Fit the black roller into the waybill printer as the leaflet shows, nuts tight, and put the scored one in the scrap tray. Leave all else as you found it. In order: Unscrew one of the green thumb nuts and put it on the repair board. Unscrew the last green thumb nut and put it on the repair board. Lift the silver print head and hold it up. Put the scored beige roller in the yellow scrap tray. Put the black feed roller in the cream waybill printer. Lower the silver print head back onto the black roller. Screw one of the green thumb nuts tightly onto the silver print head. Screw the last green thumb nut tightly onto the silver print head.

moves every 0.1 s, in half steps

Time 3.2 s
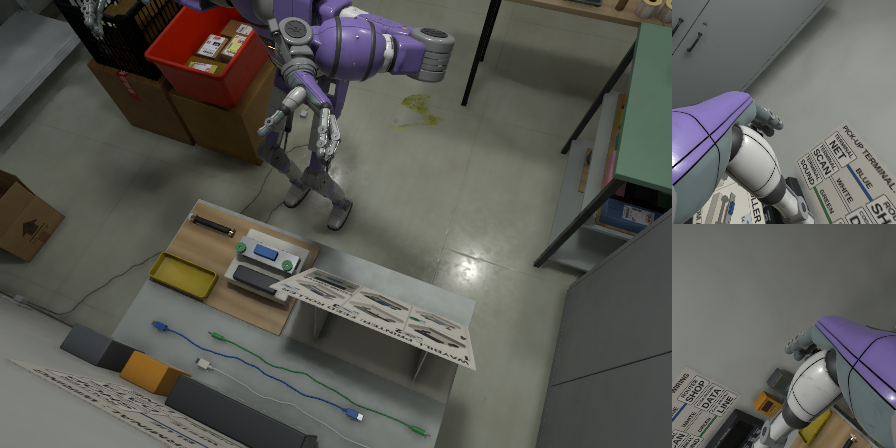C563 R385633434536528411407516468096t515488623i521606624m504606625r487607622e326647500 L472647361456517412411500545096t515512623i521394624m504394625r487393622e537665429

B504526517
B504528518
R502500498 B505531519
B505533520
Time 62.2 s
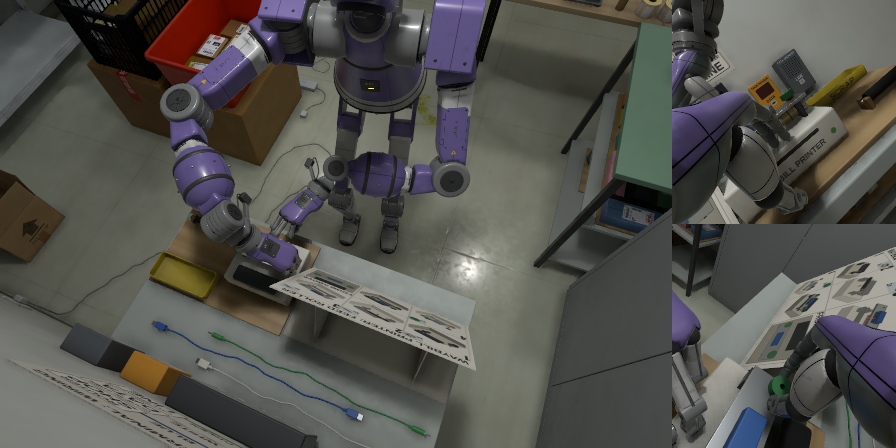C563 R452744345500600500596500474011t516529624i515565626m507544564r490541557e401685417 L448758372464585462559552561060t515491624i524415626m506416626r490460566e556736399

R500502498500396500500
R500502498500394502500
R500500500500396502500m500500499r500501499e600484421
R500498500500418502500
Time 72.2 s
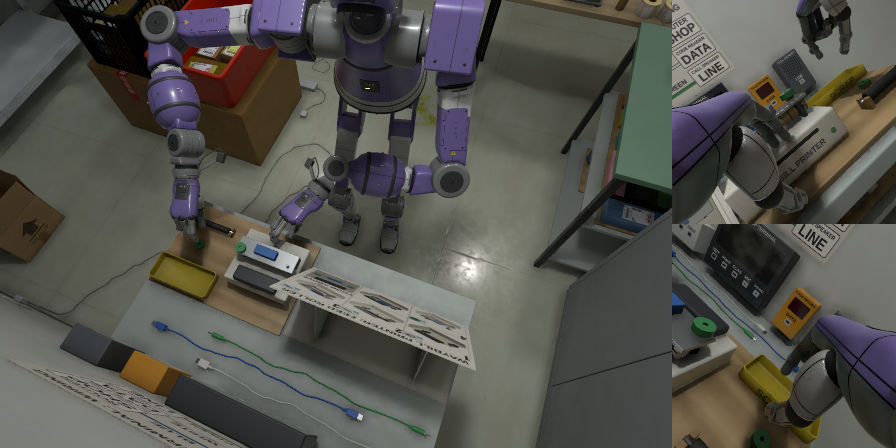C563 R396742368495595468489468406022t515521624i515573625m506543574r490540566e382678474 L448758372464585462559552561060t515491624i524415626m506416625r490460566e556736399

R557476480494536501500
R561476481494538501500e500520440
R561478481496538501500
R557482480501538498500
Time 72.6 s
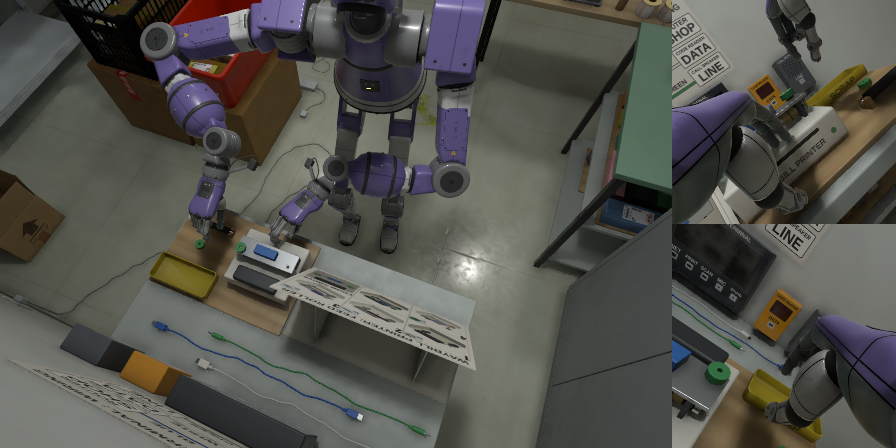C563 R409736365486593466464464414022t515521624i515573625m506543574r490540566e382683463 L448758372464585462559552562060t515491624i524415626m506416625r490460566e556736399

R549492480509534494500
R538498479516530488500
R528506479523526484500
R524510478526524481500 Lm500509500
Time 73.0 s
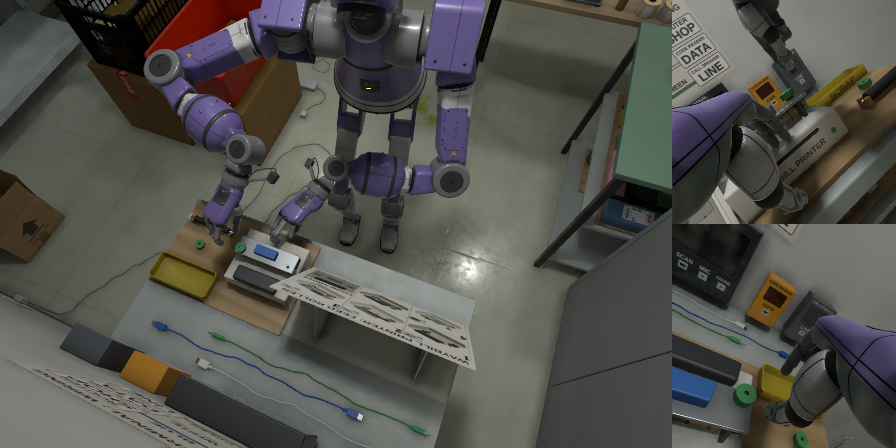C563 R417735361487597480442476422022t515521624i515573625m506543574r490540566e386687446 L448758372464585462559552562060t515491624i524415626m506416625r490460566e556736399

R520512479524524482500
R518512479521526485500
R513516485516528488500
R506518492508532492500
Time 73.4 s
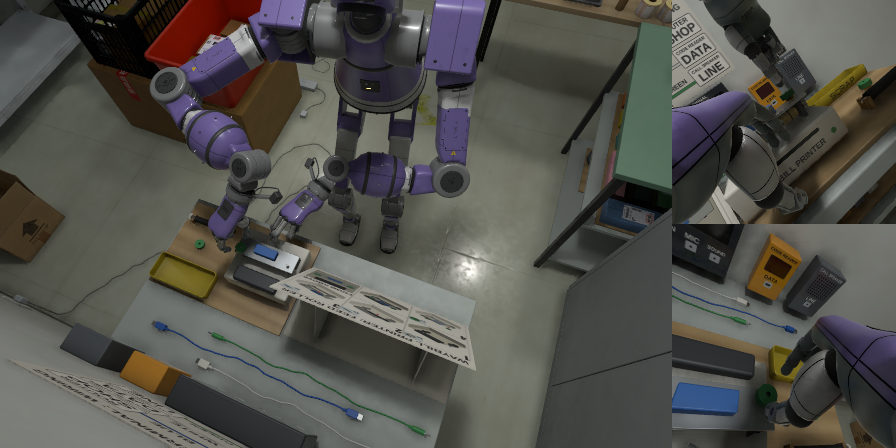C563 R422738358497600497426495433022t515521624i515573625m506543574r490540566e391689433 L448758372464585462559552562060t515491624i524415626m506415625r490460566e556736399

R501522498505536495500e521510466
R500522498503538497500
R500520498501536498500
R500520500501528498500
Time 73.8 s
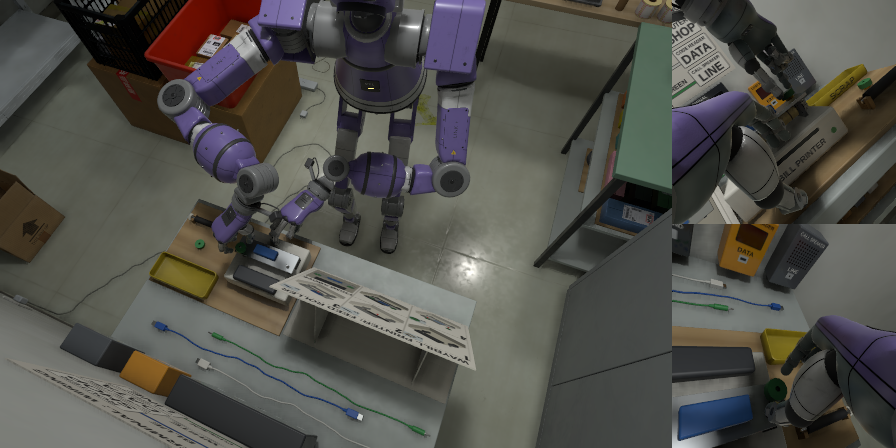C563 R422743358499600500411499455022t515521624i515573625m506543574r490540566e396692427 L448758372464585462559552562060t515491624i524415626m506415625r490460566e556736399

R498512499500520500500
R498506499500512500500
hold
R500502500
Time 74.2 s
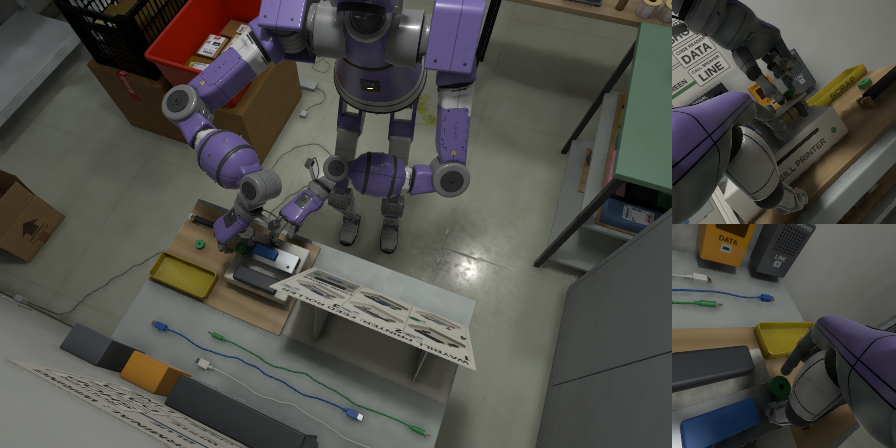C563 R422744358500600500407500464022t515521624i515573625m506543574r490540566e398694425 L448758372464585462559552562060t515491624i524415626m506415625r490460566e556736399

hold
Rt500502500i500499500 Lm499509499
Rt500505500i500496500
R500500498500498500500
Rt500505500
